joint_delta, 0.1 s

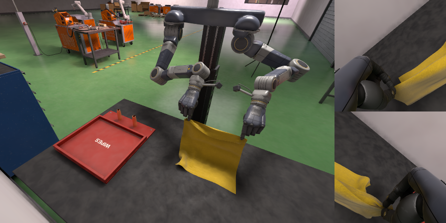R joints -11 47 -57 85 -1 -93 65, 497 103 182, 12 0 -99, 99 0 12, 0, tips 13 30 124, 18 44 123, 7 45 62, -10 43 56, -22 42 51. L joints 88 69 -98 109 48 -49 29, 482 350 181, 13 0 -99, -99 0 -13, 0, tips 16 -49 121, 16 -62 124, 6 -45 63, -10 -43 56, -22 -42 51. Torso joints 651. Base. Camera 1064 283 654, -71 -37 -59, -48 88 3

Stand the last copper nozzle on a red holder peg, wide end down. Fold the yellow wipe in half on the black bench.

R498478495511494492508500t503518494i502486493m500500501r500500500l501499500 L525489477511495502491500t501489495i502513495m500500500r500500500l500500500 B500500500
